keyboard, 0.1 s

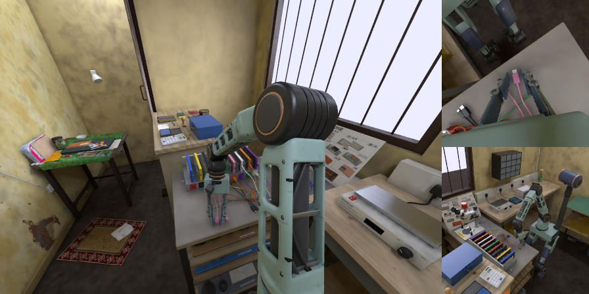R -16 546 392, -1 95 -31, -100 0 2, 33. Base. Camera 1390, 0 48 88, 100 0 0

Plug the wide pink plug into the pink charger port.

> f1 w4 x13
